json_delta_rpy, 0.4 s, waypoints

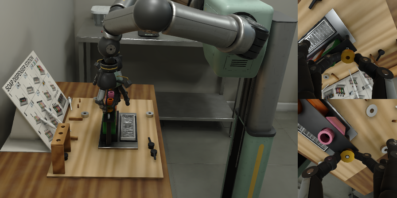R 505 -123 158, 1 0 -100, 76 -65 1, 22, tips 0 -21 144, 23 82 144, 0 19 146, -23 77 145. L 505 127 184, -1 0 -100, 65 76 0, 22, tips 0 22 144, 23 -78 145, 0 -18 146, -23 -78 145. Base. Camera 455 1258 764, -8 -90 -43, -100 6 6

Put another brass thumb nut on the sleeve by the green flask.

{"right": {"position": {"x": 0.3, "y": 1.1, "z": 0.1}, "rotation": {"roll": 0.1, "pitch": 0.0, "yaw": 0.0}, "grip": 0.06, "thumb": {"thumb_x": 0.0, "thumb_y": 14.4, "thumb_z": -5.6}, "index": {"index_x": 0.0, "index_y": 0.5, "index_z": -0.3}, "middle": {"middle_x": 0.0, "middle_y": -22.2, "middle_z": -9.2}, "ring": {"ring_x": 0.0, "ring_y": -0.1, "ring_z": 0.1}}, "left": {"position": {"x": 0.6, "y": -1.4, "z": -0.9}, "rotation": {"roll": 0.0, "pitch": -0.4, "yaw": 0.1}, "grip": 0.06, "thumb": {"thumb_x": 0.0, "thumb_y": -14.8, "thumb_z": -5.8}, "index": {"index_x": 0.0, "index_y": 0.6, "index_z": 0.4}, "middle": {"middle_x": 0.0, "middle_y": 21.9, "middle_z": -8.6}, "ring": {"ring_x": 0.0, "ring_y": -0.3, "ring_z": -0.5}}, "base": {"forward": -0.1, "left": 0.0, "turn_left": 0.0}}
